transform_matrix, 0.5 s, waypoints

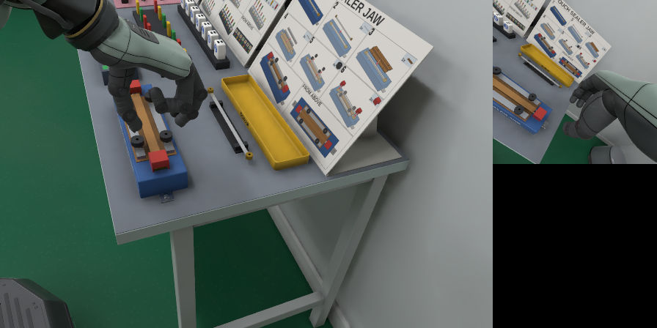R 535 -215 996, 0 0 -100, 100 -9 0, 46, tips 20 22 149, 31 87 150, 8 88 150, -14 48 80. Base. Camera 375 -690 1361, 42 61 -68, 86 -51 7
matrix: 0.087 0.996 -0.001 0.535 0.996 -0.087 0.002 -0.215 0.002 -0.001 -1.000 0.996; gripper: 0.046; thumb: 0.020 0.022 0.149; index: 0.031 0.087 0.150; middle: 0.008 0.088 0.150; ring: -0.014 0.048 0.080
base: 0.000 0.000 0.000

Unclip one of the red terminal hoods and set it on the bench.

matrix: 0.128 0.992 -0.005 0.536 0.992 -0.128 0.002 -0.194 0.001 -0.005 -1.000 0.967; gripper: 0.033; thumb: 0.020 0.025 0.149; index: 0.031 0.088 0.150; ring: -0.013 0.048 0.080
